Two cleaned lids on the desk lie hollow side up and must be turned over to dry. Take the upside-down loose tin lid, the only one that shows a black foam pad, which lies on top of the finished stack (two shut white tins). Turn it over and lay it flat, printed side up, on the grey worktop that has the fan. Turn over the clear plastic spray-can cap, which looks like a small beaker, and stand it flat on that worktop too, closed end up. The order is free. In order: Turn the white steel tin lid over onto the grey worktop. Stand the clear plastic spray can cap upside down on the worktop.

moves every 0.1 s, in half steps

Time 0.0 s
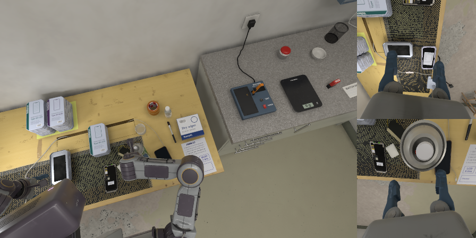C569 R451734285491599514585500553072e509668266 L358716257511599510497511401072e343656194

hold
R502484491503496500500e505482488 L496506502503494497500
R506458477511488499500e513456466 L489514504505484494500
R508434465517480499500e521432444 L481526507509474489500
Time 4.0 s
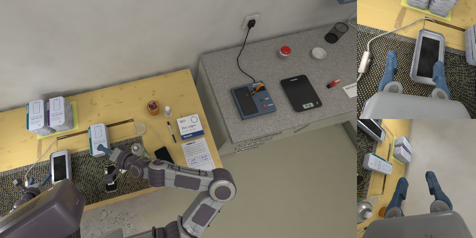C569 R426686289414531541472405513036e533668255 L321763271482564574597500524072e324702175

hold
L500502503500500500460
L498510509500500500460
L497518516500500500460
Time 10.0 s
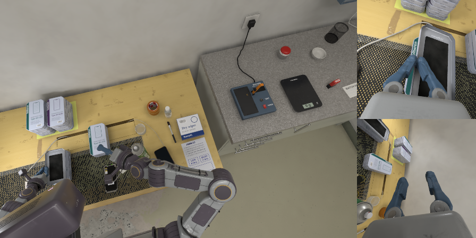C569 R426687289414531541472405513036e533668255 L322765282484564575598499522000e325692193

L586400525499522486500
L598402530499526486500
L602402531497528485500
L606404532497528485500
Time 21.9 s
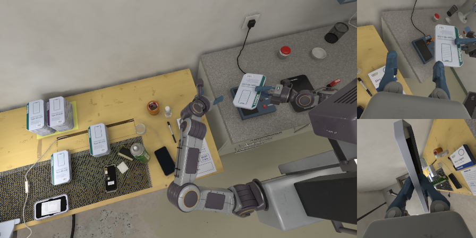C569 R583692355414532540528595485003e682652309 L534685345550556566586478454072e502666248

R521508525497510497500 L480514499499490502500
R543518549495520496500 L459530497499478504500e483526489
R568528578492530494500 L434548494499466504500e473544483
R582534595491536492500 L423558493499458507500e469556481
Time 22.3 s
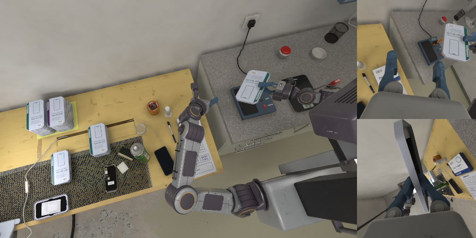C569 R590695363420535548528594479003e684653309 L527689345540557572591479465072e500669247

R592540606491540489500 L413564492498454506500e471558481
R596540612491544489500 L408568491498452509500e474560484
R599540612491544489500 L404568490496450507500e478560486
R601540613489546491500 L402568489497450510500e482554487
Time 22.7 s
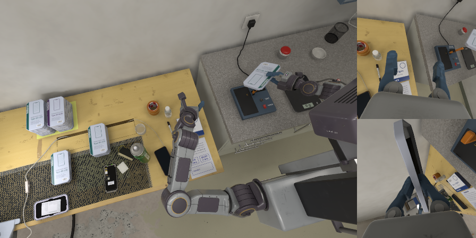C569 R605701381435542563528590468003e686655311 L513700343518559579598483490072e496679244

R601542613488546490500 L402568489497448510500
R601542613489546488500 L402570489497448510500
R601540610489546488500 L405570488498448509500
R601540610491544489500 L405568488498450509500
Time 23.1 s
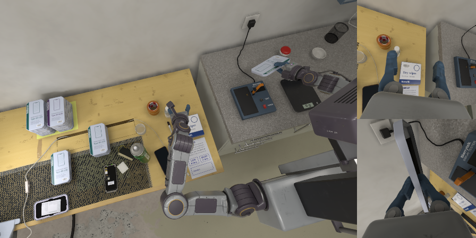C569 R621708399454550573523586455003e683657314 L497711341493560580598487518072e494686241

R599542606491544489500 L404568487498448509500
R593548604492542491500 L404568487496448507500
R579562590492536491500 L405568486498448509500
R559580576495528493500e470560548 L405568486498450509500
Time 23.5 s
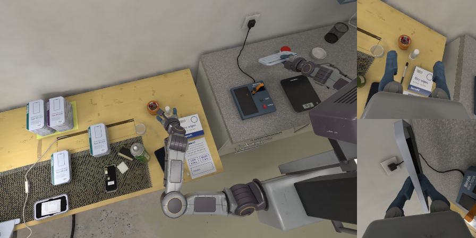C569 R636716415474556578517583446003e677663321 L482722339469561573589492545072e493689241

R537602555497518495500e477570549 L405568486498450509500
R518620538 L405568486498450509500
R505622525 L405568483498448509500
R498614514 L406568484498448509500
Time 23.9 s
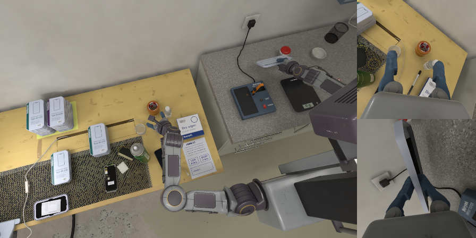C569 R639735422479558579515582444003e673674328 L466733337448560561574496568072e493689245

R498592509 L411570485499450507500
R497568503 L417576487499456507500
R499542502 L428588492499464507500
L441602495500472506500
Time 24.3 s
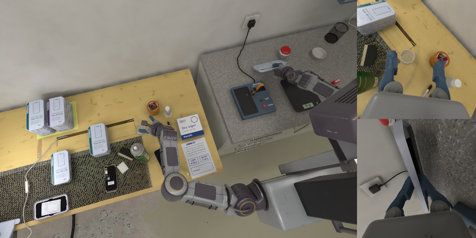C569 R639746423479557579515582444003e671682331 L453746335433558546556499583072e494688254

L459618502499482504500
L472626505
L481622507
L486608507
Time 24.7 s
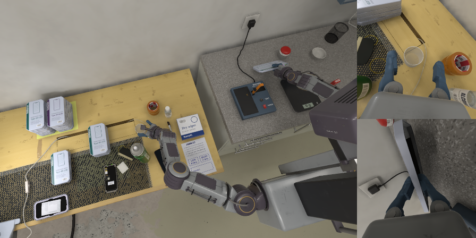C569 R639746423479557579515582444003e671683332 L448766335429557541550500586072e496694265

L493574505
hold
hold
hold
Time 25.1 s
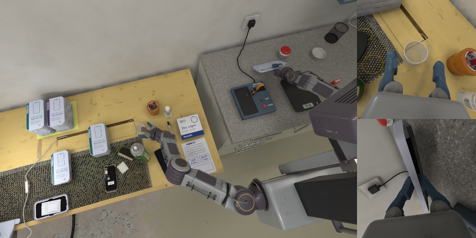C569 R639746423479557579515582444003e671683332 L447772336429557541551500586072e498699270

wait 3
R500502500
R500506500
R499508502
R499510502
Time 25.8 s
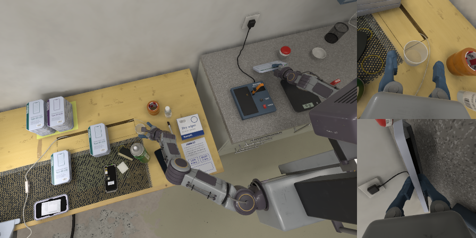C569 R639747423479558579515582444003e671683332 L447773336429557542551500586072e498699270

R497510500
R498512499
R500512500
R500512500
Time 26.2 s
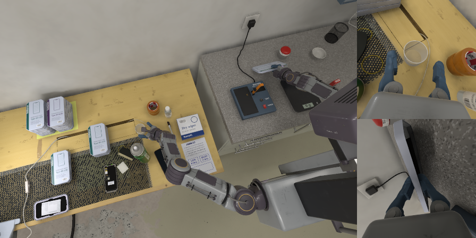C569 R638749423479557579515582444003e671684332 L447773336429557542551500586072e498699270

R500510500
R500510500
R500512500
R500500500
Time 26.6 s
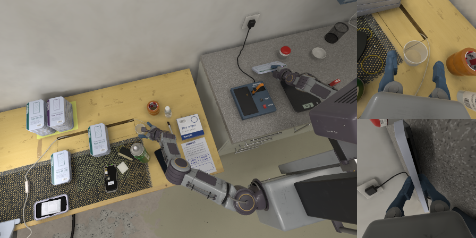C569 R638750423479557580515582445003e671685332 L447773336429557542551500586072e498699270

hold
hold
hold
hold
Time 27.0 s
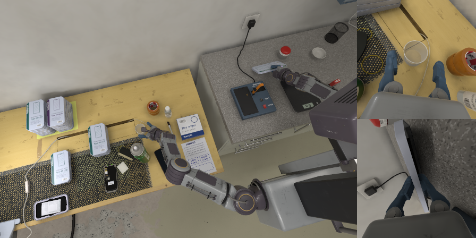C569 R638749423479557579515582445003e671685332 L447773336429557542551500586072e498699270

hold
R498500499500502500540 L493512505
R498500499500502500540 L485524508
R498500499500500500540 L477536515
R500498500500500500540 L472540515
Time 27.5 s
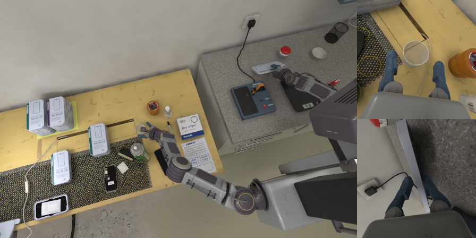C569 R638750423480557579514582444018e670685332 L445775337429557541551500586072e499702272

R500498500500500500540 L469540518
R500500500500500500540 L469538518
R500504500500500500536 L473532517
R500508500 L477526515500500500480
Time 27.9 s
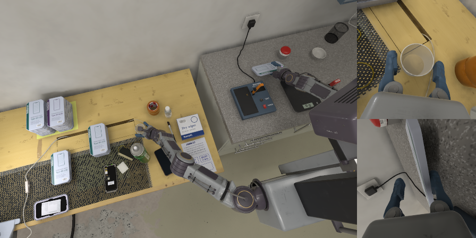C569 R638750423480557579515582445054e670685332 L440782340429557542551500586072e503710278

R500510500 L485518508
R501512498
R501512496
R502510491
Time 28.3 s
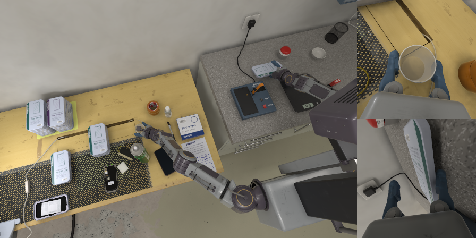C569 R638751423480557579515582445072e670686333 L438784341429557541551500586064e505714280

R505506488
R504502485
R506498484
R505490481 L503498500501500498492
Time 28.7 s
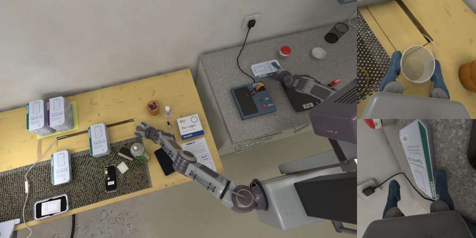C569 R639752420480557579515582445072e671684332 L438784341429557541551500586056e505714280

R505470481 L503482500e487484487
R505450481 L504460498
R504420485 L505430497500500500504
R502396488 L511408493
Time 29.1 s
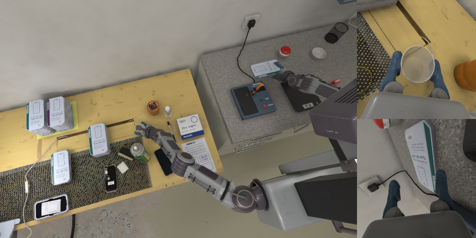C569 R640745417480557579514582445072e674678330 L439779341429557542551500586055e502709277

R502380488499500502500e522432464 L520386488
R500374487497498503500 L527374483
R491384479497496510500 L534366481
R483400470493496518500 L540366484498504499500
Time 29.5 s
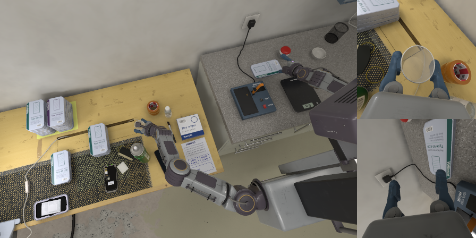C569 R640726415478557579513582444072e678667324 L443760338429557542551500586055e497695267

R474424460490494528500 L556376489501508496500
R464444449486492535500 L572390498502516494500
R459460440485488540500 L596410507505524491500
R455468436484488544500 L615426518507532488500
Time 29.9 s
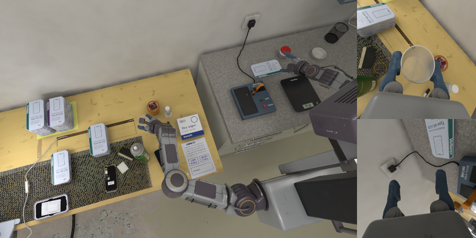C569 R635715408465557574502579439072e684662318 L454741338434558548557497582055e495688256

R453470435484488547500 L631440524507536485500
R453470435484488547500 L639446528508540484500
R454470433484486547500 L643448529508540484500
R454470433484486547500 L645448530508542484500
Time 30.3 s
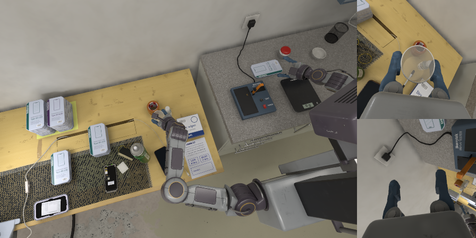C569 R628711397447552567486572432072e693663315 L475732342451560563572488568055e494686251

R454470433481486547500e553528487 L645448530508542484500
R454470433481486547500 L646448528510542482500
R456470434481486547500 L646448528510542482500
R456470434484486547500 L647448527510542482500
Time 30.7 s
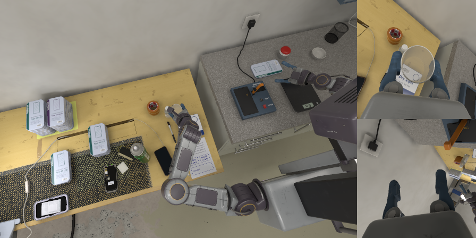C569 R621706386430543558474560424072e701667313 L499723347471560575584478550055e495683251

R456468434484488547500 L647448527508544484500
R457468433484488547500 L647448527508544484500
R457468433484488547500 L647446527507544482500
R457468433484486547500 L647446527508544481500
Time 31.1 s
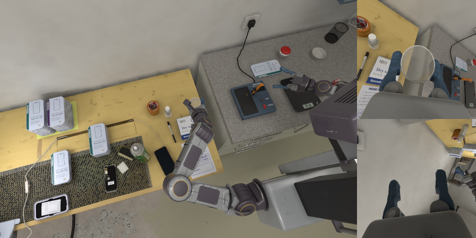C569 R614701375418528550466545418072e706672312 L522715351495557582591468528055e497678255

R457468433484486547500 L647446527510542482500
R459468434483486548500 L647446524510542482500
R459468434484488547500 L647446524510542482500
R460468435484488547500 L648446522510544482500
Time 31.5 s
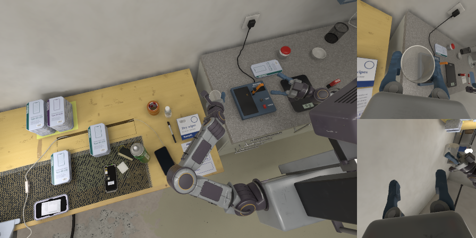C569 R607696365410510542462528412072e708676312 L545706356519552583591459505055e501673262

R464472441485488542500 L647446524510544482500
R470476452488490537500 L648446522510544482500e536486559
R480484468492492525500 L645446523510542482500e540490562
L643448523510542482500
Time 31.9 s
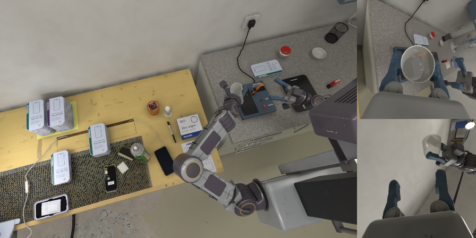C569 R602692356407494537462513408072e707679315 L569697360543546578585451482055e507669271

L630450520508538484500
L612458516507532485500
R501500498500500500500 L576472509506522490500
hold
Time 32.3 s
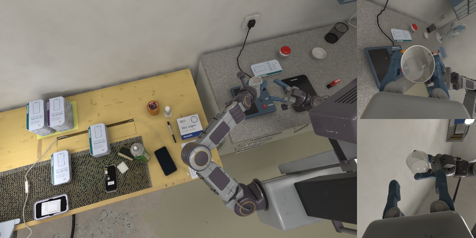C569 R601691355407492536463512408072e707680315 L587690363560539570576446465055e514668279

R500500500
hold
hold
hold
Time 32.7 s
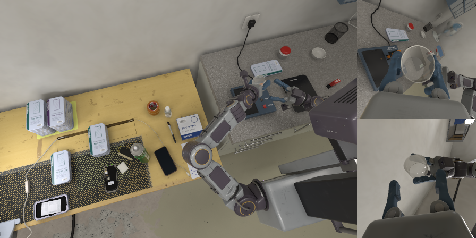C569 R601691355407492536463512408072e707680315 L589690363562537569575445463055e514668280

R486498504
R470498508
R457496514501498498500
R450496516
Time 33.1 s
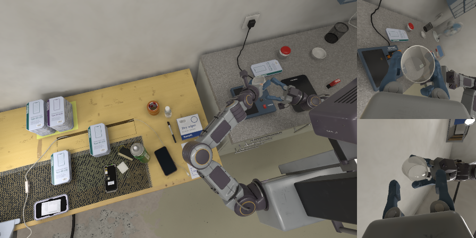C569 R596691357407492536463513408072e704679318 L589690363562537569575445463055e515668280

R450496516
R452496517
R455496517
R459496515
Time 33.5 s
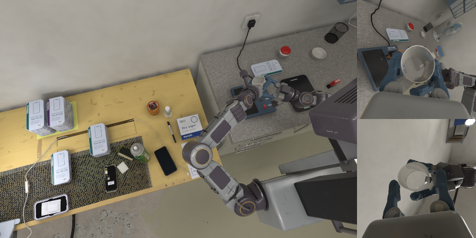C569 R589690360407492535464513408072e696676322 L589690363562537569575445463055e515668280

R464496514
R470496511
R481498507
hold
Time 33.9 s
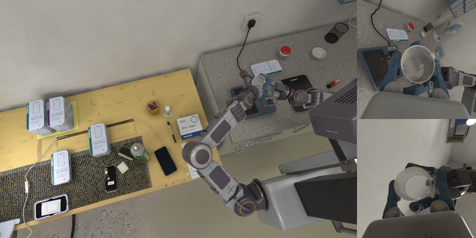C569 R584690361407492536464513408072e690676324 L589690363561537570575445463055e514668280

hold
R497500500500500500478
hold
hold
hold
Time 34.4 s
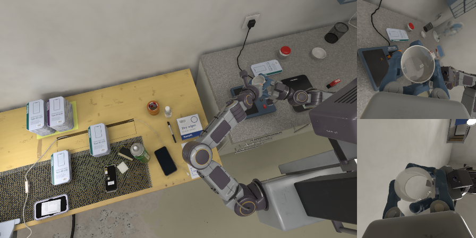C569 R584690362407492536463513408068e690675324 L589690363562537569575445463055e514668280

hold
hold
hold
R498500499
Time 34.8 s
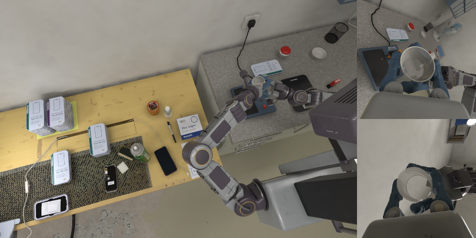C569 R584690362407492536463513408056e690675324 L589690363562537569575446463057e514668280

L502500501500500500492
hold
hold
R498500499500500500490
hold
